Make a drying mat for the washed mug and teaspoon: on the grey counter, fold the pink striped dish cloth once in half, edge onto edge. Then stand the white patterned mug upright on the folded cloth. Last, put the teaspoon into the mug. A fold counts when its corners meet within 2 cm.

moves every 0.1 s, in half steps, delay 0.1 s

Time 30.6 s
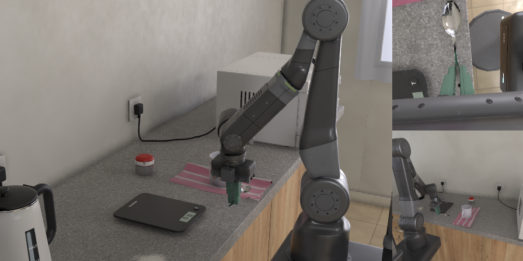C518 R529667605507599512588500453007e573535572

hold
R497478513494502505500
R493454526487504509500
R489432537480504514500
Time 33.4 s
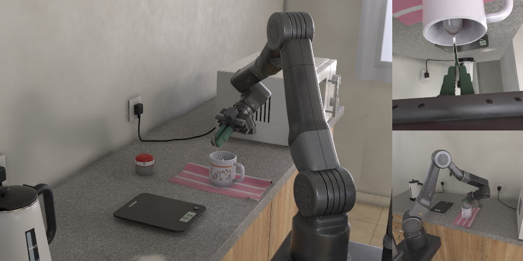C518 R517645658441551438573500431007e564551625

R509534504
R504526500
R501520497
R501512497
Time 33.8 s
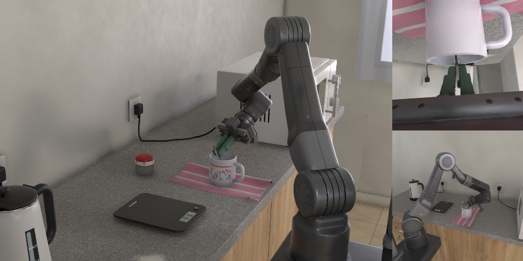C518 R519653660441552438573500431007e563555630

hold
hold
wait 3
R500496496
hold
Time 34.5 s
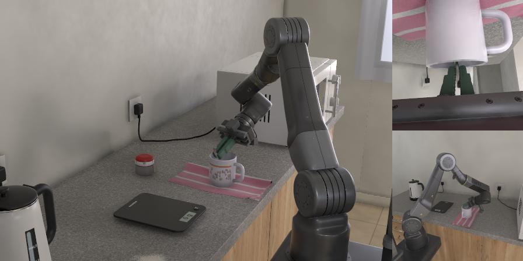C518 R519654660441552438573500431007e563555631

hold
hold
R501498497500500500523
hold
hold
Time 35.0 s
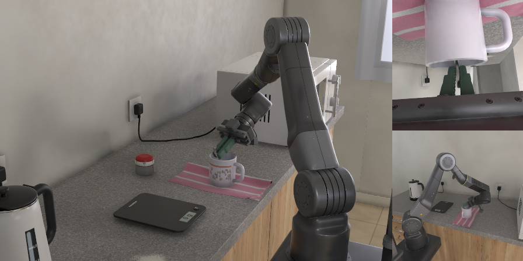C518 R519654659441552438573500431011e563555631

hold
R503496501
R514484511
R524468521500500500507
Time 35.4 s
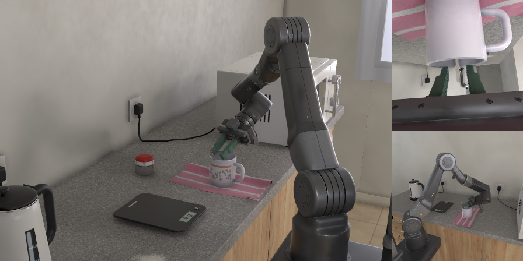C518 R519653660441552438573500431030e563555631

R530454528
R530444528500500500516
R527436527
R524434521500500500506
